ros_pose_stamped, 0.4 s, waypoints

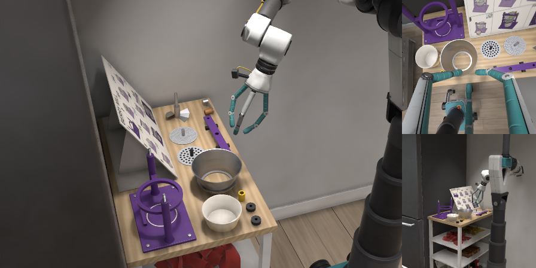R 396 -283 165, 41 4 -91, -58 -76 -29, 37, tips 0 -26 200, 21 12 200, -21 12 200. Base. Camera 857 849 1109, -23 -75 -62, -95 32 -4
pose: {position: {x: 0.3958, y: -0.2829, z: 0.1651}, orientation: {x: -0.918, y: 0.336, z: -0.190, w: 0.090}}
gripper: {position: 0.0370}
thumb: {thumb_x: 0.0000, thumb_y: -0.0255, thumb_z: 0.1998}
index: {index_x: 0.0213, index_y: 0.0123, index_z: 0.1998}
middle: {middle_x: -0.0213, middle_y: 0.0124, middle_z: 0.1998}
base: {forward: 0.0000, left: 0.0000, turn_left: 0.000}

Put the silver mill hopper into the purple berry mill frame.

pose: {position: {x: 0.3999, y: -0.2528, z: 0.1169}, orientation: {x: -0.949, y: 0.214, z: -0.223, w: 0.068}}
gripper: {position: 0.0334}
thumb: {thumb_x: 0.0000, thumb_y: -0.0243, thumb_z: 0.1996}
index: {index_x: 0.0200, index_y: 0.0122, index_z: 0.1996}
middle: {middle_x: -0.0199, middle_y: 0.0112, middle_z: 0.1996}
base: {forward: 0.0000, left: 0.0002, turn_left: 0.000}
